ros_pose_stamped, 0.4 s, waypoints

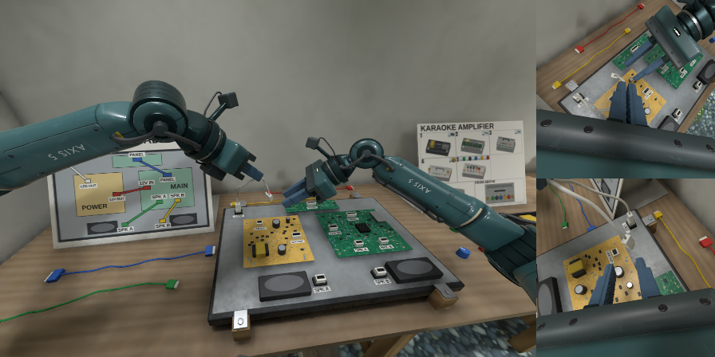R 490 -110 128, 20 74 -65, 97 -26 0, 30. L 462 -27 221, 39 -59 -70, -83 -56 0, 2. Base. Camera 119 -11 412, 86 -11 -51, -13 -99 0
right_pose: {position: {x: 0.4896, y: -0.1100, z: 0.1283}, orientation: {x: -0.721, y: -0.551, z: -0.333, w: 0.255}}
right_gripper: {position: 0.0298}
left_pose: {position: {x: 0.4617, y: -0.0268, z: 0.2213}, orientation: {x: 0.814, y: -0.434, z: 0.338, w: 0.183}}
left_gripper: {position: 0.0022}
base: {forward: 0.0000, left: 0.0000, turn_left: 0.000}

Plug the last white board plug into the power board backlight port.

right_pose: {position: {x: 0.4900, y: -0.1085, z: 0.1283}, orientation: {x: -0.731, y: -0.539, z: -0.338, w: 0.249}}
left_pose: {position: {x: 0.4617, y: -0.0269, z: 0.2215}, orientation: {x: 0.814, y: -0.435, z: 0.338, w: 0.184}}
left_gripper: {position: 0.0001}
base: {forward: -0.0002, left: 0.0000, turn_left: 0.000}
